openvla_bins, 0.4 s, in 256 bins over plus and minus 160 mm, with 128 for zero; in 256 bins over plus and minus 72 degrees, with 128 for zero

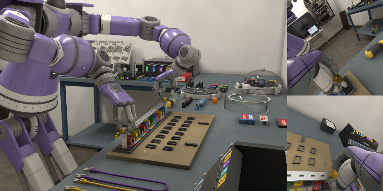R -59 97 964, 4 99 17, 65 10 -75, 29, tips 15 25 124, 23 68 125, 6 69 126, -10 40 65. L 92 8 1376, -5 97 24, 86 16 -48, 29, tips 15 -25 124, 24 -69 125, 6 -69 125, -10 -40 66. Base. Camera 384, 0 -98 -21

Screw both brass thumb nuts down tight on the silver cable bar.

127 128 128 128 53 113 76 128 128 128 128 128 128 128 128 128 128 128 129 129 127 128 128 58 113 78 128 128 128 128 128 128 128 128 128 128 128 128 128 128 128
